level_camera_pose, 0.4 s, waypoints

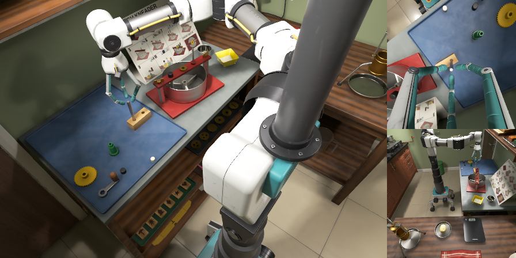R -282 677 705, 0 100 -1, -98 0 18, 25, tips 0 -19 199, 17 10 199, -15 9 199. Base. Camera 1677, -4 78 63, 100 5 0
R430669426500600499402500518025t500500500i500500500m500500500 B500500500

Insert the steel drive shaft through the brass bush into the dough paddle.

R430675426500600500402500518026t500499501i501501501m498501501
